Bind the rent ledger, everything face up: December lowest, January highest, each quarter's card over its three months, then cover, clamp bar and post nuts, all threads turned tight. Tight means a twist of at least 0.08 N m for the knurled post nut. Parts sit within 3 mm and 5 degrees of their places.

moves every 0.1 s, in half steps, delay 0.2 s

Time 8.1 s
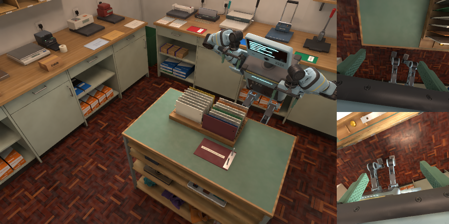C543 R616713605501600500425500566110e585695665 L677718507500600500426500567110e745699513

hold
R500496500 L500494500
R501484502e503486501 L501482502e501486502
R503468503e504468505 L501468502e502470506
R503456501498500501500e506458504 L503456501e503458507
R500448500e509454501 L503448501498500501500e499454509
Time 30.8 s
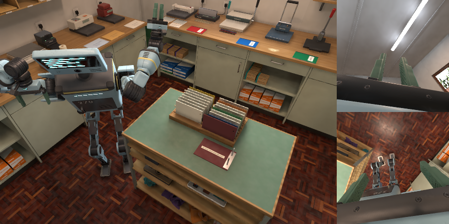C543 R337683462500600501401500484110e272665481 L491596568512410543572537558023e458678483

L510560492466496517500
L514564491466496517500
L519568488467498519500
L527572486466502517500
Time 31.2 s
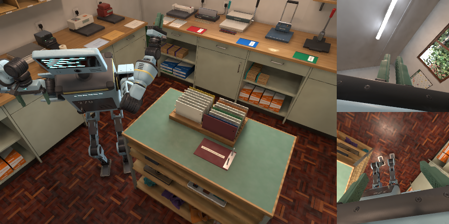C543 R337683462500600501401500484110e272665481 L494609566521426564564560548013e453694477

L528578483465504515500
L533584479464506514500e534576515
L536586478464508514500e510558509
L540590476464510512500e498548505
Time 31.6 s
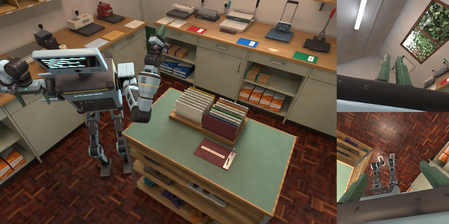C543 R338683462500600501401500484110e272665481 L499626562531447579556578530013e464716478

L547594471465512509500e485542501
L552596467467514508500e478538500
L556596466467516508500
L557596465466518507500
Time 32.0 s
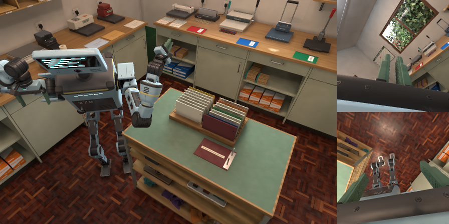C543 R337683462500600501401500484110e272665481 L509646556541472587551586504013e464728479

L559596465467518504500
L561594464469518503500
L561594464469518503500
L557594465468518506500
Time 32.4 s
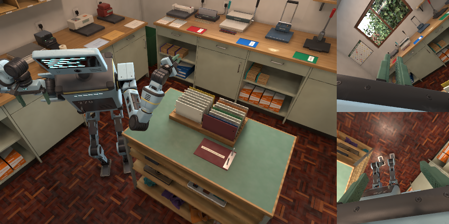C543 R337683462500600501401500484110e272665481 L521667549553494585546586477013e460735479

L554592469469520508500
L553586476469520508500e475490490
L549582483469520510500
L544576492470520511500
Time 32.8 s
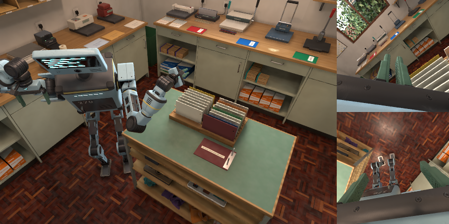C543 R337683462500600501401500484110e272665481 L534687541564516575538579452013e455738479

L539570500471520513500
L531564508473522514500
L525558516474522516500
L522550524475522518500
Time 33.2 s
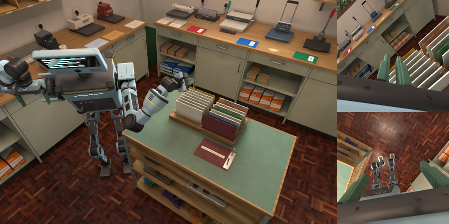C543 R337683462500600501401500484110e272665481 L543703540571537560522569431013e453733477

L517542532476522520500
L511536539477522519500
L506532543477522519500
L503530548480522520500
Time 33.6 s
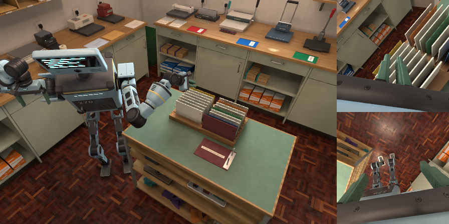C543 R337683462500600501401500484110e272665481 L548714546573556539501556417013e458721476

L502526551480522520500
L500526551478522521500
L500526549478522521500
L500526549478520521500
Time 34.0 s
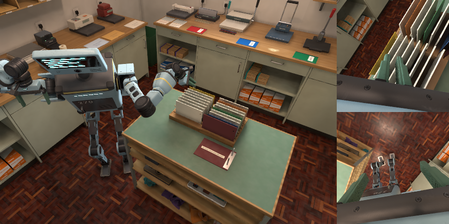C543 R337683462500600501401500484110e272665481 L548720556569571516479541411013e471704481

L500524549478520521500
L500524549478520521500
L500524549480520520500
L498526546479518519500
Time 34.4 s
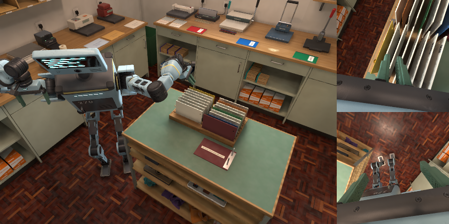C543 R337683462500600501401500484110e272665481 L548725567557582493460521411013e488688496

L499532541481516518500
L499540526489510511500
L500544511495504504500
L499528503
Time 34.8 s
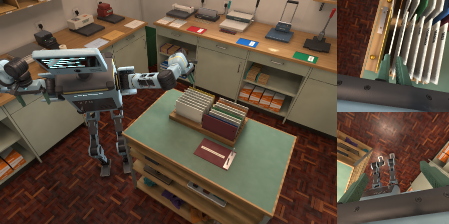C543 R337683462500600501401500484110e272665481 L548732576543586474447502415013e502682515

L498510501500500500500
hold
hold
L500526504
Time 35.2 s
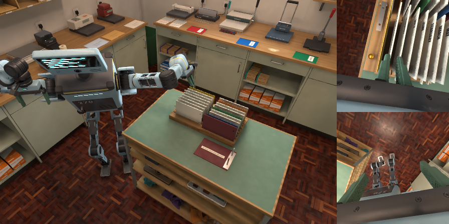C543 R337683462500600501401500484110e272665481 L548737577542586473446500416013e504683518

L499556509e509506514
L501576508e512510515
L501582502500502500500e515522511
L500570500e512518510
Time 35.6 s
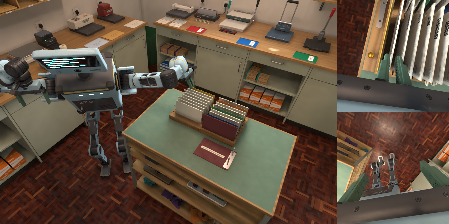C543 R337683462500600501401500484110e272665481 L548745578542586473446500416013e505684519

L498550501
L497526499
hold
L500500500
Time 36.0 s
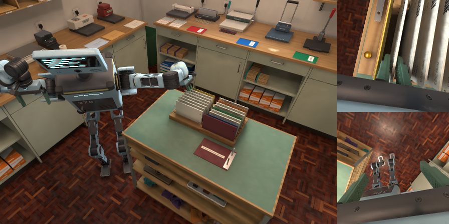C543 R337683462500600501401500484110e272665481 L548759578542586472445500416013e508687522

L500500500501500502487
hold
hold
hold
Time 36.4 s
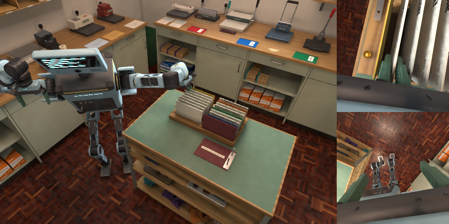C543 R337683462500600501401500484110e272665481 L548759578542587473445500416005e508687522

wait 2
L500470500
L500440500
L500422500
L502414499
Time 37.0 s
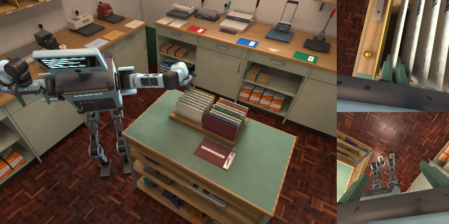C543 R338683462500600501401500484110e272665481 L548757578541587473446500416004e508687521

L502410499
L500414500
L500424500
L500438500
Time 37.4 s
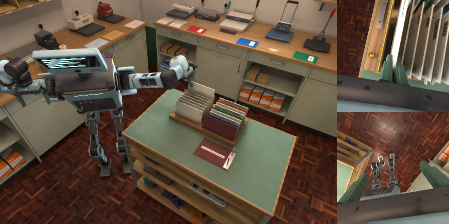C543 R337683462500600501401500484110e272665481 L548738578541587473445500416004e505683519

L500464500
hold
hold
hold
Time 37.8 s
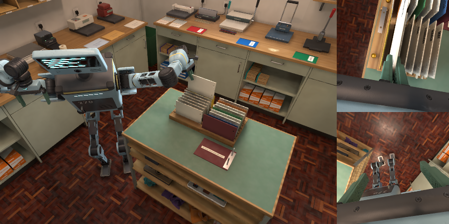C543 R337683462500600501401500484110e272665481 L548725578541587473445500416004e504680519

L511472483503500497500e485490482
L521446460510500494500e471488462
L521454432521500488500
L516478413528498485500
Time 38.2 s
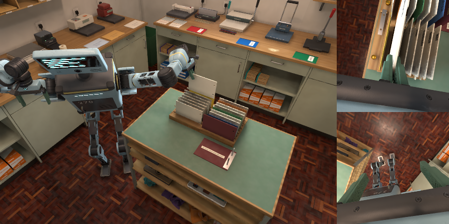C543 R338683462500600501401500484110e272665481 L549721576543587475445502416004e503679518

L513494401532500483500
L513498399534500483500
L512500401534500483500
L512500401532502483500
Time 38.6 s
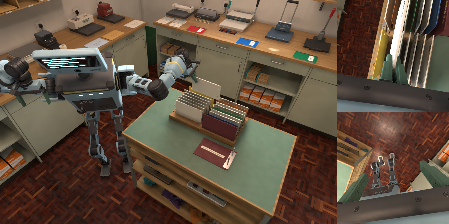C543 R337683462500600501401500484110e272665481 L553717556552585494447527419004e490687498

L512500401532502483500
L512502401534502483500
L512506401534502483500
L512510401534504483500
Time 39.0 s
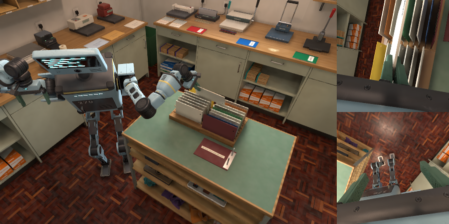C543 R337683462500600501401500484110e272665481 L555717535562577515452553430004e472707481

L512512401534504483500
L510516404532504483500e453574501
L510520404532506483500e462568506
L510522404534508483500e473566513
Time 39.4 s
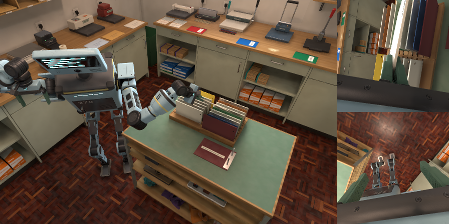C543 R337683462500600501401500484110e272665481 L558720513572562532459575447004e459727477

L510524404534508483500e483562517
L510526404534508483500e492554518
L510530404532508483500
L510530404532506483500
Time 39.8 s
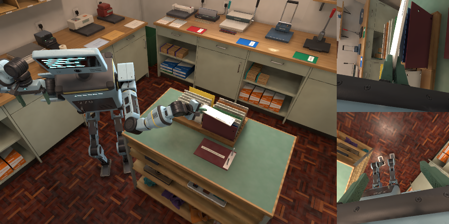C543 R337683462500600501401500484110e272665481 L560725492580543542467590470004e452741480

L510540408532506483500
L509558417528506485500
L507578435522506490500
L504588455514504492500
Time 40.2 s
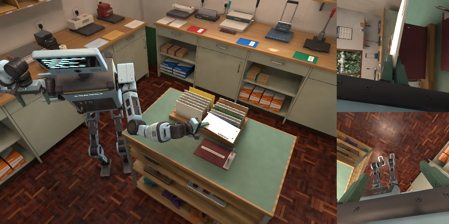C543 R337683462500600501401500484110e272665481 L562734472586522546478597495004e455750484

L502578476509502495500
L501558491504502499500
L501530497
hold
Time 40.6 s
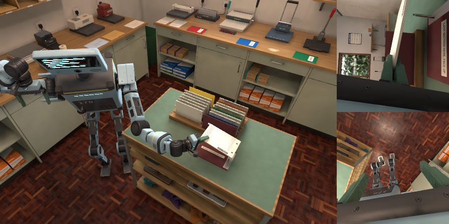C543 R337683462500600501401500484110e272665481 L563751463588512546483598506004e459757489

hold
hold
hold
L498504501
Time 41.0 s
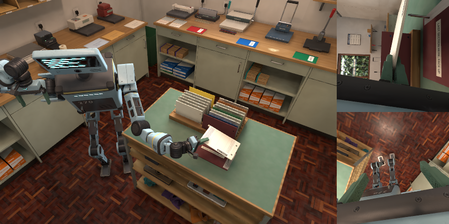C543 R337683462500600501401500484110e272665481 L563753463588513546483598505004e459758490

L496510501502498499500
L496516501
L497516503
L495516504
L494514502e493502498
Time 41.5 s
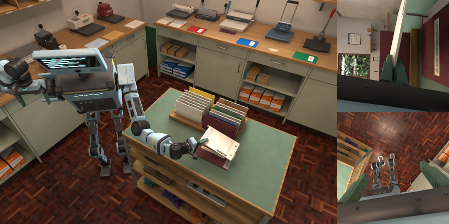C543 R337683462500600501401500484110e272665481 L562755463588512547483598506004e459759491

L496516501499498498500
L498520501
L501526502
L501528502500500500500
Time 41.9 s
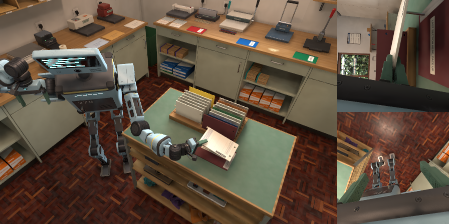C543 R337683462500600501401500484110e272665481 L561759464587512547483598506004e458760491

L500536500
L500544500
L500546500
L500542500500500500540
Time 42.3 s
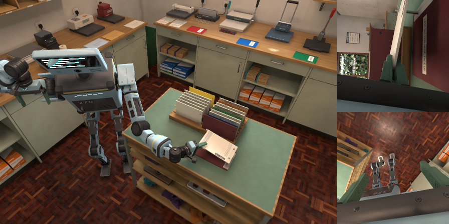C543 R337683462500600501401500484110e272665481 L561765464587512547483598506004e459761493

L500524500500500500540
L500506500500500500540
L500498500500500500540
L500498500500500500540
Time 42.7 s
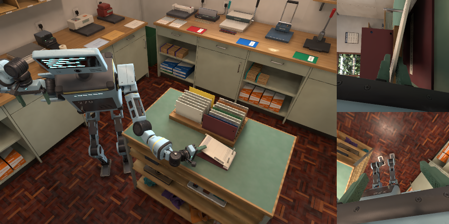C543 R337683462500600501401500484110e272665481 L561774464587512547483598506020e461762494

L500500500500500500527
hold
hold
hold
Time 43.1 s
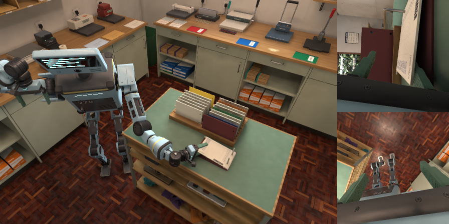C543 R337683462500600501401500484110e272665481 L561774464587512547483598506076e461762494

hold
L468500484
L436500467
L418498454
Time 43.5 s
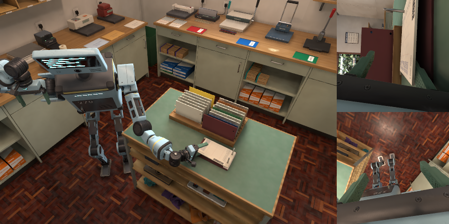C543 R337683462500600501401500484110e272665481 L561774464587512547483598506076e461762494

L422492457498500501500
L444464472491498505500e452484475
L475434490484496508500
L499414509476496511500
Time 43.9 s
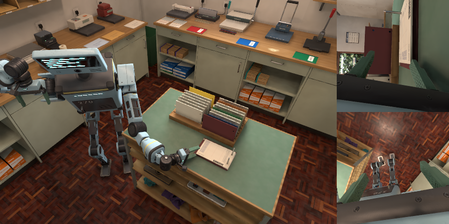C543 R337683462500600501401500484110e272665481 L546773455587513547483598505076e452763492

L514410525471494513460
L525418542469490514460
L532432556468486512460
L539448569468484512462
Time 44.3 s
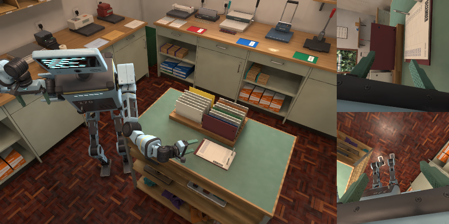C543 R337683462500600501401500484110e272665481 L544756457584528546475596488066e446756486

L544458575466484513500e523458483
L546462577466486513500e530454484
L544464577468486512500e538452488
L548464582468488512500e546448491
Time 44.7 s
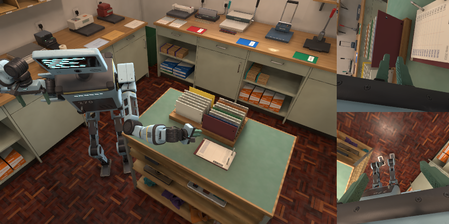C543 R337683462500600501401500484110e272665481 L552744471575547546469587462013e450747482

L551468583466492513500
L551470583464494514500
L551472583465498515500
L554474584467502515500
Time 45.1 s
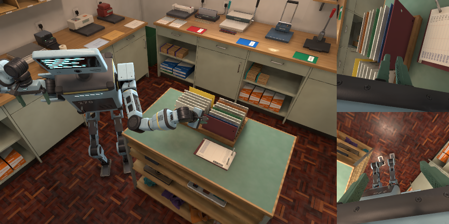C543 R337683462500600501401500484110e272665481 L563736488566565537465571439013e459736479

L554478584466506513500
L554482584466508513500
L553484583466510513500
L551490579466510513500
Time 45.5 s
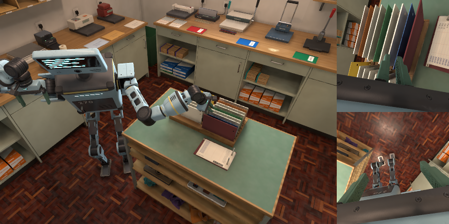C543 R337683462500600501401500484110e272665481 L575731506559579518457549424013e475721483

L547500574466510513500e574432566
L540520566466506513500
L533538554467504515500
L525542538473500513500
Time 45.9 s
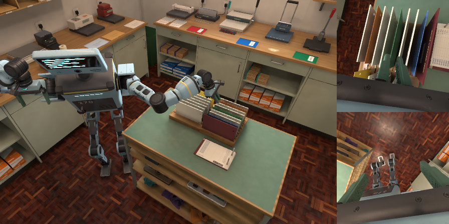C543 R337683462500600501401500484110e272665481 L586729524551586492448523418013e493705495

L516536524481498507500
L506520510491500504500
L501506502
hold
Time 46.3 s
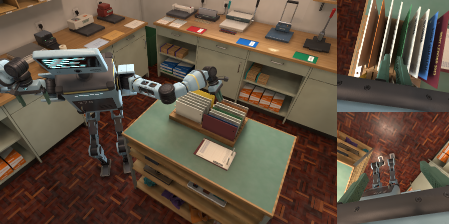C543 R338683462500600501401500484110e272665481 L592737533543587474446502416013e503701508

hold
L502528499
L501556497
L501574497
